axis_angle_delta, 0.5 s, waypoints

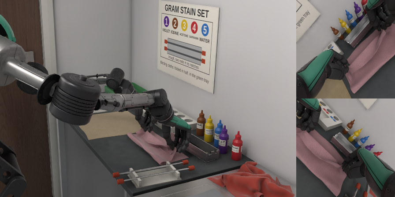R 581 -226 885, 0 1 -100, 97 26 0, 0, tips 17 48 120, 20 60 126, 4 54 124, -12 51 122, -27 53 109. L 572 -38 882, 1 0 -100, -97 22 -1, 0, tips 16 -49 121, 22 -58 126, 4 -55 124, -12 -51 122, -28 -54 109. Base. Camera -12 -1218 1422, 43 85 -31, 90 -45 1

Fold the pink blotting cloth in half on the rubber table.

right position: 0.2 0.0 -0.3; rotation: -0.33 -0.92 -0.19 0.2; thumb: 0.3 2.2 -1.2; index: 0.0 -2.1 -0.8; middle: 0.0 -0.6 -0.3; ring: 0.0 0.1 0.0; little: 0.0 0.0 0.0
left position: 0.2 0.0 -0.3; rotation: -0.28 -0.93 0.23 0.2; thumb: 0.3 -2.2 -1.3; index: -0.2 1.9 -0.8; middle: 0.0 0.5 -0.3; ring: 0.0 0.0 0.0; little: 0.0 -0.1 0.0
base: 0.0 0.0 0.0
